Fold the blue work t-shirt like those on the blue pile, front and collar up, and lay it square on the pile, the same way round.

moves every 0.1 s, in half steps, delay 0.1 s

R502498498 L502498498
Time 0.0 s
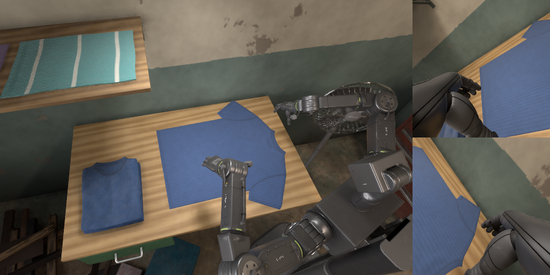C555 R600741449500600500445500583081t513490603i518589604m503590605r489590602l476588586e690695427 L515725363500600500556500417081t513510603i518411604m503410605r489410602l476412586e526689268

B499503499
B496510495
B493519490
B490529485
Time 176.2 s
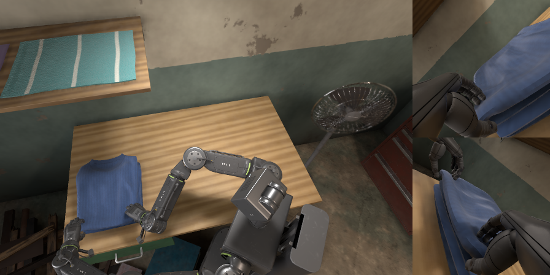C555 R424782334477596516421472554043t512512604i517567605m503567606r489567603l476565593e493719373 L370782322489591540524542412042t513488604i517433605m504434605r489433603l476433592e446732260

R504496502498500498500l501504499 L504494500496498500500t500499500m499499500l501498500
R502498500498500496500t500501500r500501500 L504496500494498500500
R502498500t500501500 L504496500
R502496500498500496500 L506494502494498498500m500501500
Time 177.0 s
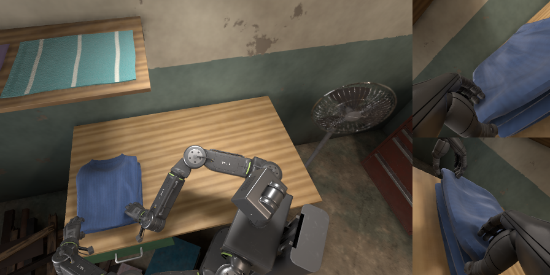C555 R424781334481597513419477554045t512511605i517568606m503568605r490568602l477569592e493719375 L370781322491594534526535410044t512489604i517432606m503433605r490432602l477430592e446730260

R502494500494498494500 L504492500490498497500e497500512
R502494500496498494500 L504492500490498497500
R502494500496500496500
R502494500496500496500e500510504 L506494500492500500500
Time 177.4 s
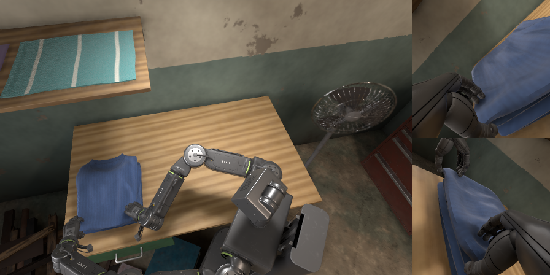C555 R424780334485598510418482554045t512511605i517568606m503568605r490568602l477569592e493720376 L370780321492596528528530409044t512489604i517432606m503433605r490432602l477430592e446728261

Re500510504 L506494500494500500500
hold
hold
hold
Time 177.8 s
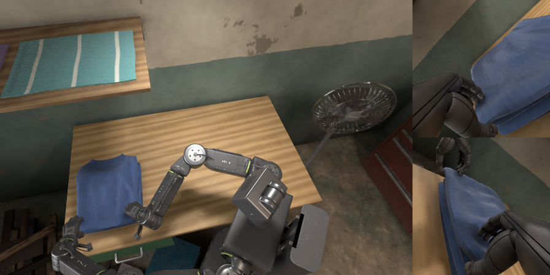C555 R424780334486599509417483554045t512511605i517568606m503568605r490568602l477569592e493721377 L371780321492596526528527408044t512489604i517432606m503433605r490432602l477430592e446728261

R504490500500498498500t500497500i500503500m500503500r500503500l500504500 L504492500498498500500t500503500i500497500m500497500r500497500l500497500
R504482502500496498500t500491500i500508500m500508500r500509500l501506500 L506484500498496500500t500508500i500492500m500492500r500492500l500493499
R504472502498492498500t500486500i500513500m500513500r500513500l501509498 L508474500498496500500t500514500i500487500m500487500r500487500l500489497
R506464502498490498500t500484499i500515499m500516500r500515500l500510496 L508466498498494500500t501515500i500486500m500484500r500485500l500488495
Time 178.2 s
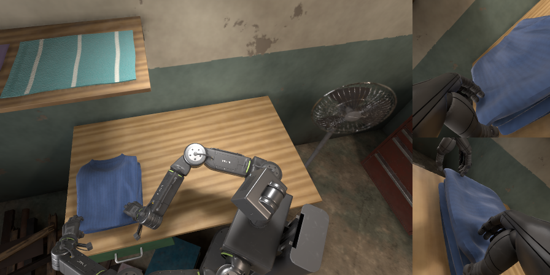C555 R424778334487599509416484552061t512502605i517576606m503576605r490577602l477576591e493719378 L371778321492596525529526408059t512496604i517424606m503425605r490424602l477423591e446726260

R506458504498490498500t500487499i500512499m500514500r500513500l500509496 L508460498498492498500t500514499i500490499m500486500r500487500l500489495e503482486
R508454504498488498500i500508499 L508456498496492498500i500492498r500492500
R510450505498486498500l499506497 L510450497496490498500t500504499
R512448505498486496500 L510446499494488498500e509466487
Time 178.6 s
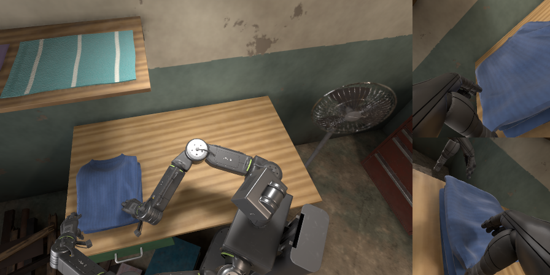C555 R425771334488599507413486547081t512490603i518588604m503590605r490590602l477586587e495716381 L371771321492597523534525409081t512510603i517414605m503411605r490410602l477412586e447721257

R514446505496486494500 L514444497494484498500e509462481
R518444507496486492500e517460519 L514444497492482498500e509464483
R520444507496486492500e521448517 L514444497492480498500e511464485
R521446509496486494500e525440514 L514446497492480496500e511466489
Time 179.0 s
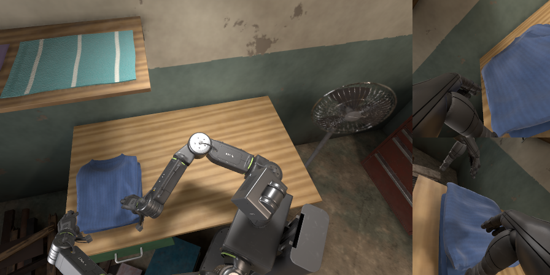C555 R427762335491599504409490540081t512490603i517588605m503590605r490590602l476588586e498709385 L373763320491598518543520412081t513510603i517413605m503411605r490410603l477412586e448714253

R524448507496486494500e527442514 L516448497494482496500
R525452510496488494500e527444510 L516450497494484498500
R526458508498490494500e528448508 L516456499494486498500
R524462507498492494500e523460509 L514460499494486498500
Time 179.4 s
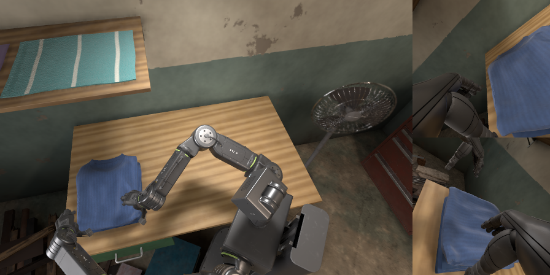C555 R431755336494600502406494533081t512490603i517588605m503590605r490590602l476588586e503700387 L375755319492599514552516416081t513510603i517413605m503411605r490410603l477412586e451707252

R522468507498492494500e517474511 L512468499494488498500
R518476507498494496500 L510474499496490498500
R512484505 L508484498
hold
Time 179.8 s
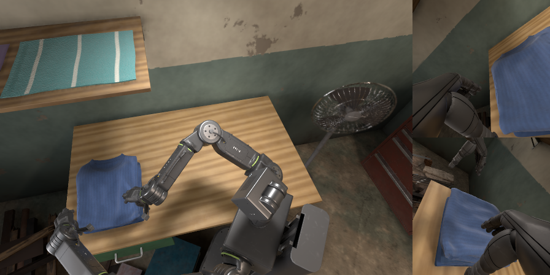C555 R433751337496600501405496530081t512490603i517588605m503590605r490590602l476588586e505696388 L376751319492599512557514419081t513510603i517413605m503411605r490410603l477412586e452703252

R506496500500498498500
hold
hold
hold
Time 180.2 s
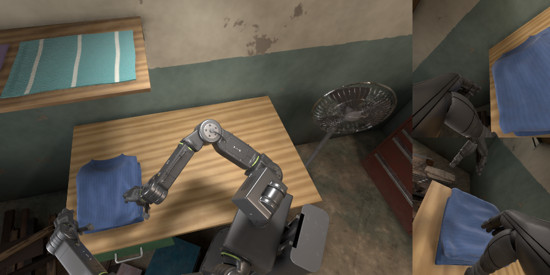C555 R434750337497600501404497529081t512490603i517588605m503590605r490590602l476588586e505696389 L376750319492599511557514419081t513510603i517413605m503411605r490410603l477412586e453702252

R509500511500498502500
R517500519500496506500
R526500530502494508500
R534502540501492510500
R537504548501490510500
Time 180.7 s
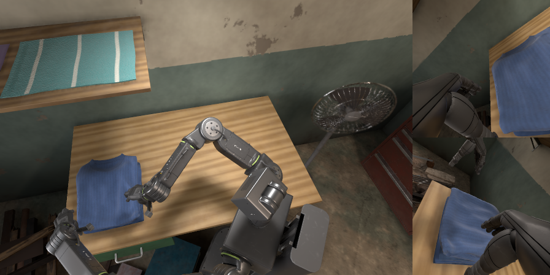C555 R436750340494600501404494526081t512490603i517588605m503590605r490590602l476588586e508695394 L376750319492599511557514419081t513510603i517413605m503411605r490410603l477412586e453702252

R541506555501488512500
R544510561503486512500e550502571
R548514569503486514500e558506576
R550516575503484516500e563514580
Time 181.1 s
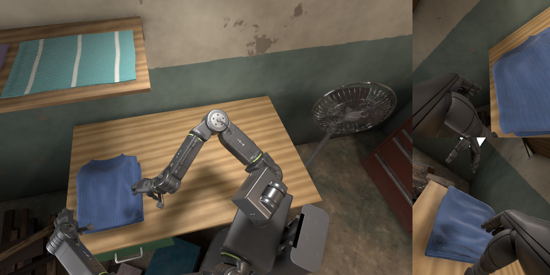C555 R442752349487599502403487520081t512490603i517588605m503590605r490590602l476588586e516695406 L376750319492599511557514419081t513510603i517413605m503411605r490410603l477412586e453702252

R551520579503484516500e571524584 L504496500
R549522581503482516500e577534587
R549526585501482518500e585544585
R547530585501482518500e589552582
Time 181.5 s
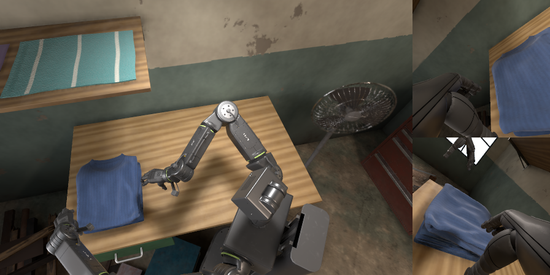C555 R449755362477597502403477510081t512490603i517588605m503590605r490590602l476588586e529700420 L376750319492599511557514419081t513510603i517413605m503411605r490410603l477412586e453702252

R545534587501484520500e595562578
R541540585501484520500e596566568
R537542582499484518500
R533544578499484516500
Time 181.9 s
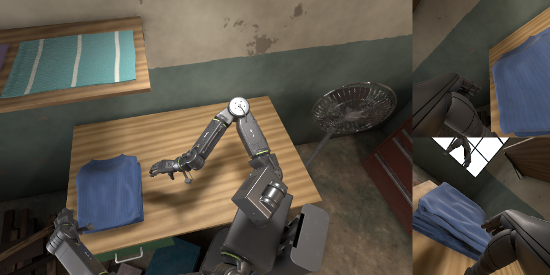C555 R456760376466594499406466500081t512490603i517588605m503590605r490590602l476588586e545710432 L377750319492599511557514419081t513510603i517413605m503411605r490410603l477412586e453702252

R530544574499486516500
R526542568499488514500
R520538561499490514500
R517532551501492512500
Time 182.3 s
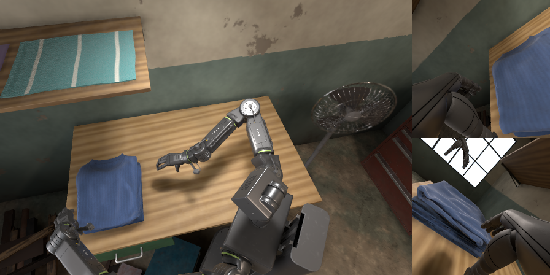C555 R460767388458591496410457493081t512490603i517588605m503590605r490590602l476588586e559721437 L377750319492599511557514419081t513510603i517413605m503411605r490410603l477412586e453702252

R514528541502492508500
R510518527
R507510514500498502500
R504502504
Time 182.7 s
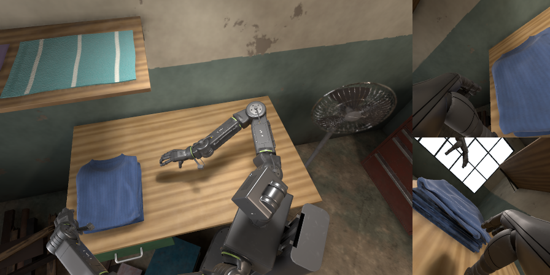C555 R462772395454589494412453489081t512490603i517588605m503590605r490590602l476588586e565725438 L377750319492599511557514419081t513510603i517413605m503411605r490410603l477412586e453702252

hold
hold
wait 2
R500498496
hold
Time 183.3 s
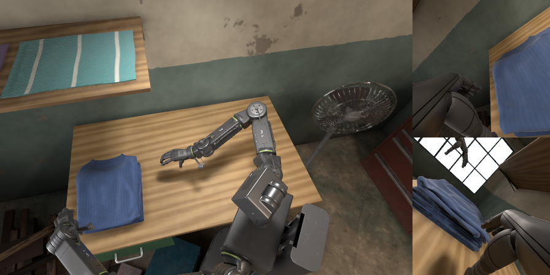C555 R462772395454588494412453490081t512490603i517588605m503590605r490590602l476588586e565725438 L377750319492599511557514419081t513510603i517413605m503411605r490410603l477412586e453702252

hold
hold
hold
L509498485
L516498469
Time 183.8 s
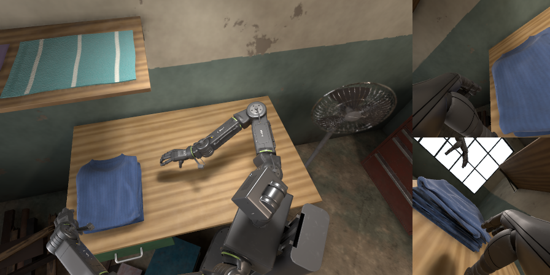C555 R462772395454588494412453490081t512490603i517588605m503590605r490590602l476588586e564725438 L377750319492599511557513419081t513510603i517413605m503411605r490410603l477412586e453702251

L525496445e513504443
L532494430e520506427
L537492416e527514411
L542492408e534524404
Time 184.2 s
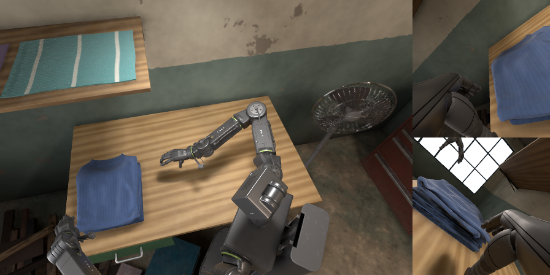C555 R462772394454588494412453490081t512490603i517588605m503590605r490590602l476588586e564725438 L381750308492599511557514419081t513510603i517413605m503411605r490410603l477412586e456703240

L544492402e538534402
L544492400e542540404
L544492404e541544414
L539492412500502500500
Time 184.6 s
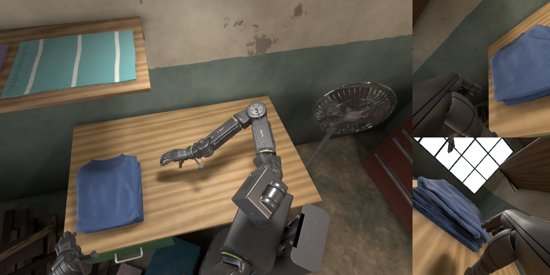C555 R462772394454588494412453490081t512490603i517588605m503590605r490590602l476588586e564725438 L388748293492599512557514419081t513510603i517413605m503411605r490410603l477412586e463708224

L535494426
L528496442e525536457
L518496463
hold
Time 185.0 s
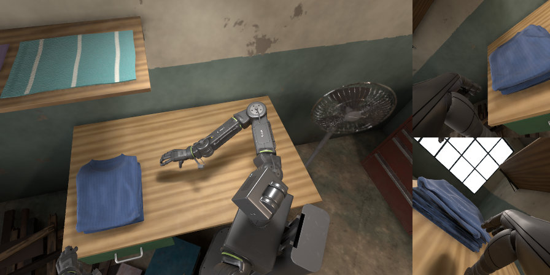C555 R462772394454588494412453490081t512490603i517588605m503590605r490590602l476588586e564725438 L392748282491599512556515419081t513510603i517413605m503411605r490410603l477412586e468714215

L504498492
hold
R502500500
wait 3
L500500500
hold
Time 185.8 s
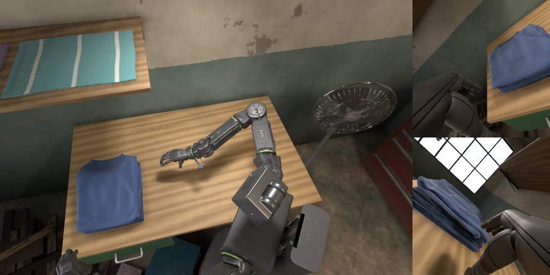C555 R462772394454588494412453490081t512490603i517588605m503590605r490590602l476588586e564725438 L392748281492599512556514419081t513510603i517413605m503411605r490410603l477412586e468715214

hold
hold
hold
hold
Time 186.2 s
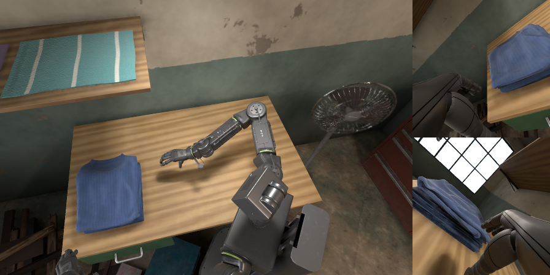C555 R462772394454588494412453490081t512490603i517588605m503590605r490590602l476588586e564725438 L392748281492599512556514419081t513510603i517413605m503411605r490410603l477412586e468715214

hold
hold
hold
hold
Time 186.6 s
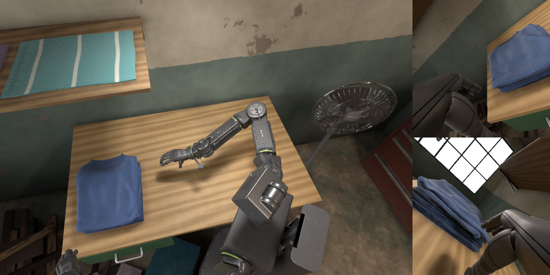C555 R462772394454588494412453490081t512490603i517588605m503590605r490590602l476588586e564725438 L392748281492599512556514419081t513510603i517413605m503411605r490410603l477412586e468715214

done
